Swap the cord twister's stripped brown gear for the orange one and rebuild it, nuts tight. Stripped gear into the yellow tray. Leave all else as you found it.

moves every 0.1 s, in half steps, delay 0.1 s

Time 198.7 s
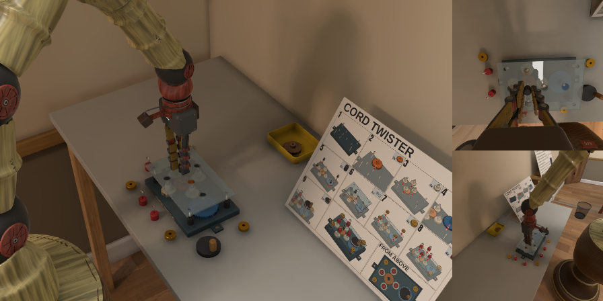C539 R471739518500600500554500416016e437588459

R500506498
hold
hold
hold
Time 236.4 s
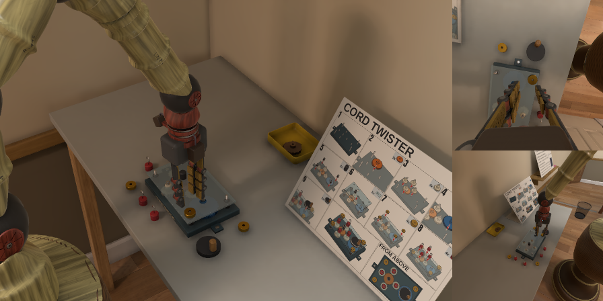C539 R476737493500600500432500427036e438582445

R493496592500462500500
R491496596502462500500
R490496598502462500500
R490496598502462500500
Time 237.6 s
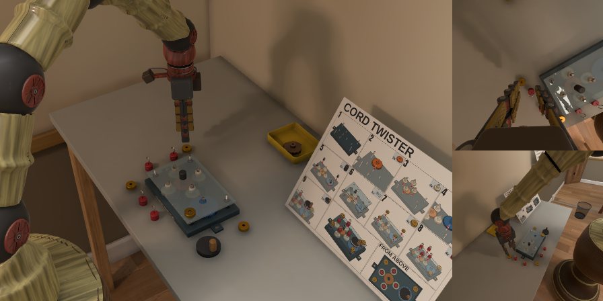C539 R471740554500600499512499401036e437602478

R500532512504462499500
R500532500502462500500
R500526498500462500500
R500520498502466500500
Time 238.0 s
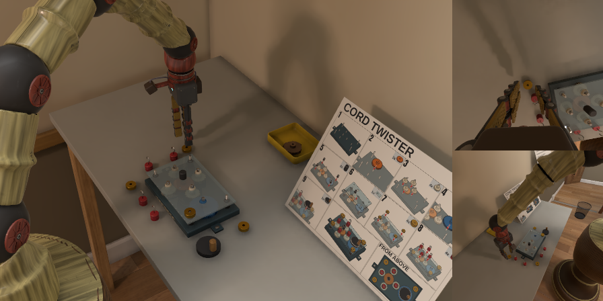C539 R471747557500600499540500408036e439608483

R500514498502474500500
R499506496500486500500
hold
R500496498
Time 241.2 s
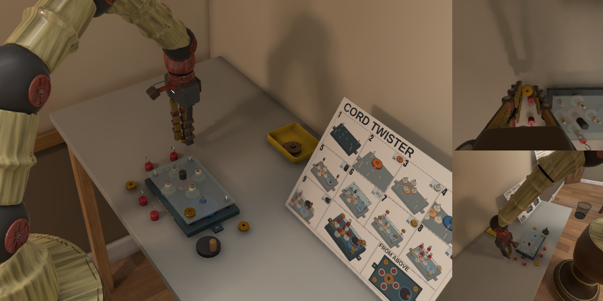C539 R471746556500600500558500419024e438607483

R502482486500462500500
R502486484500462500500
R502488484500464500500
R501490482498464498500
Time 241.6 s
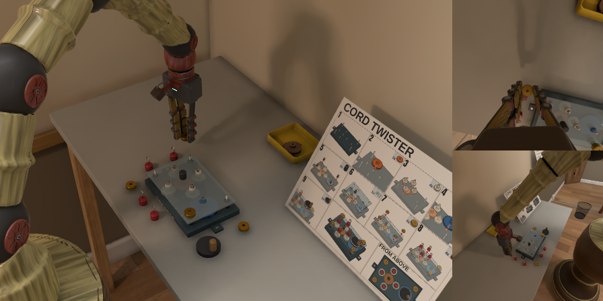C539 R471743554500600501578500438024e438604480

R502488484498462498500
R502488484500462500500
R502488484500462500500
R501488482500462500500
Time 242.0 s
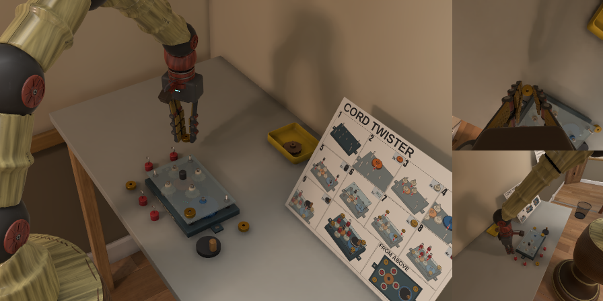C539 R472741551500600500592500462024e438602478

R502488484500462500500
R502488486500464500500
R502488484500464500500
R502488484500462498500
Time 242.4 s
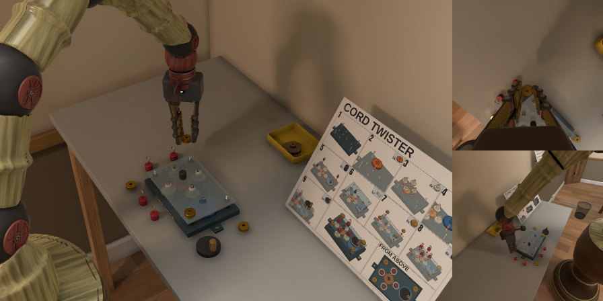C539 R472739548500600500599500489024e438600475

R502488484500462498500
R502486484500462500500
R502488484500464500500
R502488484500464500500
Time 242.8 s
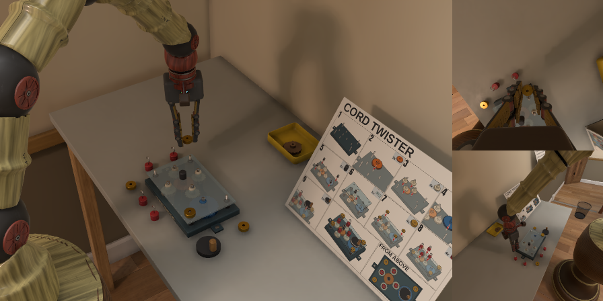C539 R473737545500600500598500518024e438597473

R502488484500462500500
R502486484500462500500
R502488484500462500500
R502488484500462498500
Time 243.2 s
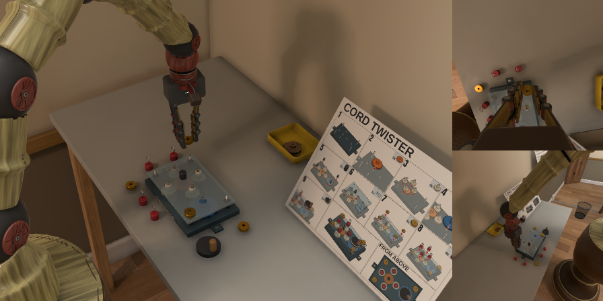C539 R473736542500600500590500544024e438595471

R502488484500464498500
R502488484500464500500
R502488484498462500500
R502490484498462500500
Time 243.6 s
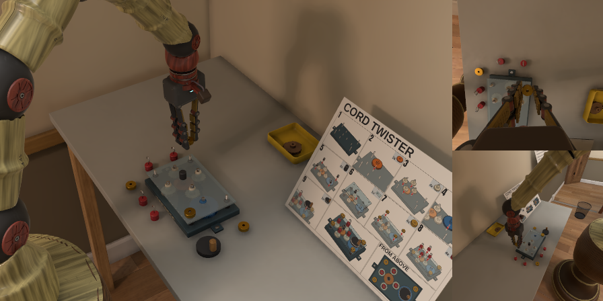C539 R474734539500600500574500567024e437593468

R502492484500464500500
R500502486500472500500
R499508490500480500500
R499514494
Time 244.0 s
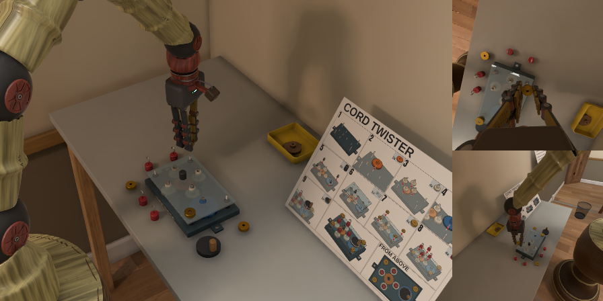C539 R474733536500600500554500584024e438592467

R500514498
R500514498
R500510498
R499506496
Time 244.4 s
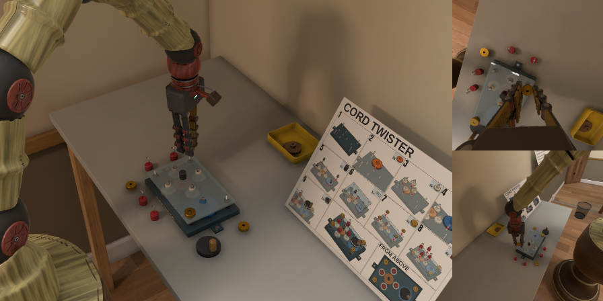C539 R474737536500600499551501586024e439594468

R499502496
R499500496
Re504500512
R498498498
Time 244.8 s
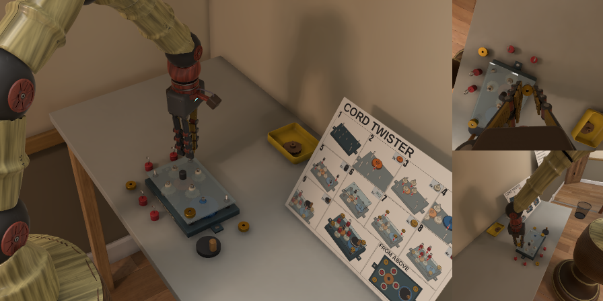C539 R474739535500600500551500586024e439595469

hold
hold
hold
R500498498
R500502498
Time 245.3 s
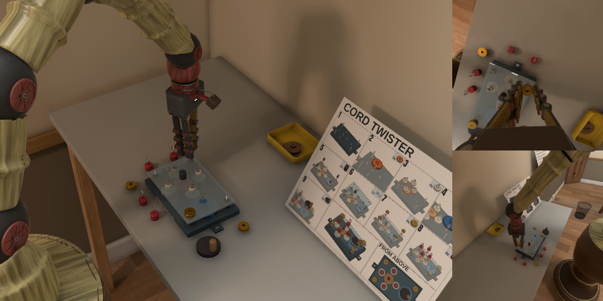C539 R474739535500600500551500586024e439595469

R500504498
R500504498
R498506498502498500500
R498506498
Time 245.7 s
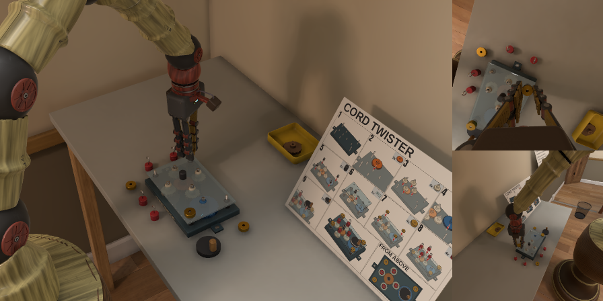C539 R474741536500600500551501586024e439596470

R499502496
R499500496
hold
hold
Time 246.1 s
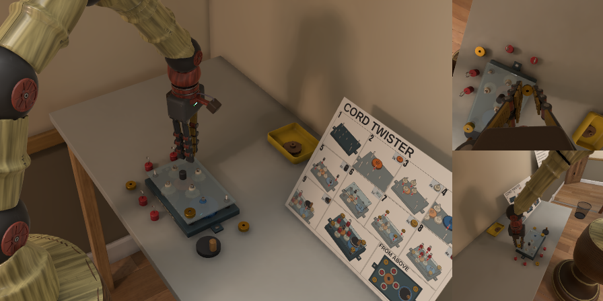C539 R474742536500600500550500586024e440596470

R500500498
R500504498
R498506498
R498504498
